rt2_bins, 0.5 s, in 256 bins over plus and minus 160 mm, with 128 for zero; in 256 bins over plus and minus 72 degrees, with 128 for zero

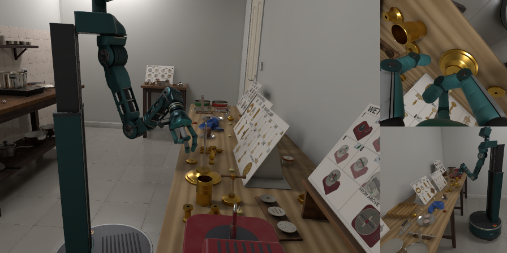R 333 -370 149, 17 -33 -93, 15 94 -30, 41, tips 0 -33 148, -19 -11 99, -27 15 152. Base. Camera 28 -1378 535, 29 92 -26, 96 -29 4

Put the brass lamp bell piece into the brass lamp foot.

0 128 30 127 130 108 115 187 128 129 127 128 128 128 128 128 128 128 128 128
